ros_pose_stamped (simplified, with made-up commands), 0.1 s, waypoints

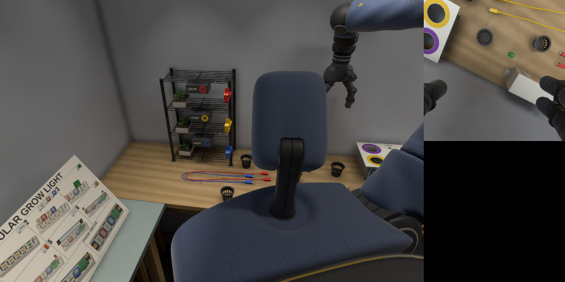R 630 -495 304, 0 0 -100, 0 100 0, 120, tips 0 -74 177, 15 68 178, -15 68 178. Base. Camera -244 165 820, 82 -16 -55, -22 -97 -5
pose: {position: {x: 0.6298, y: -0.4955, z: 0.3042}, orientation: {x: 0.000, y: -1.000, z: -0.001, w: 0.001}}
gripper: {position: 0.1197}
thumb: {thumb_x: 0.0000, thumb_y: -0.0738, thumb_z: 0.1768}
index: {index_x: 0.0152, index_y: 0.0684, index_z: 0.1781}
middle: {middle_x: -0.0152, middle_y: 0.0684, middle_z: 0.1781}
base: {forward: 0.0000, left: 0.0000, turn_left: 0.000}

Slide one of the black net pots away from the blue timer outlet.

pose: {position: {x: 0.6301, y: -0.4950, z: 0.3054}, orientation: {x: 0.000, y: -1.000, z: -0.001, w: 0.001}}
gripper: {position: 0.0970}
thumb: {thumb_x: 0.0000, thumb_y: -0.0641, thumb_z: 0.1767}
index: {index_x: 0.0152, index_y: 0.0526, index_z: 0.1780}
middle: {middle_x: -0.0152, middle_y: 0.0526, middle_z: 0.1780}
